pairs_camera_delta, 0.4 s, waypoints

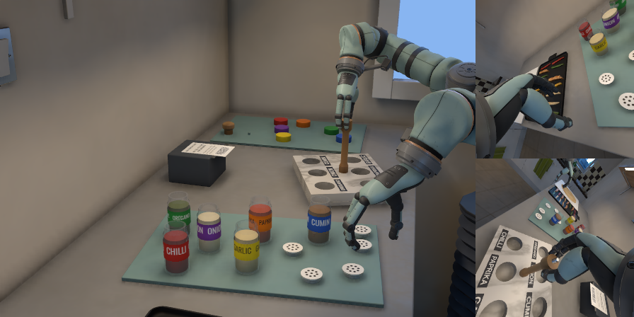R 253 -84 1302, 1 94 35, -43 32 -84, 29, tips 13 18 104, 20 59 106, 5 60 105. L 200 115 819, 0 94 35, 93 -13 33, 55, tips 12 -5 104, 20 -73 106, 5 -73 105. Base. Camera 530, -1 -94 -35

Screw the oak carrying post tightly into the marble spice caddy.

R: position x=-2 y=+1 z=-1 rotation rx=-0.8 ry=-43.4 rz=-16.6 grip=-1 thumb thumb_x=+0 thumb_y=+0 thumb_z=+0 index index_x=+0 index_y=+0 index_z=+0 middle middle_x=+0 middle_y=+0 middle_z=+0 | L: position x=+0 y=+1 z=+0 rotation rx=+0.0 ry=+0.0 rz=-0.1 grip=-1 thumb thumb_x=+0 thumb_y=+0 thumb_z=+0 index index_x=+0 index_y=+1 index_z=+0 middle middle_x=+0 middle_y=+0 middle_z=+0 | base forward=+0 left=+0 turn_left=+0.0
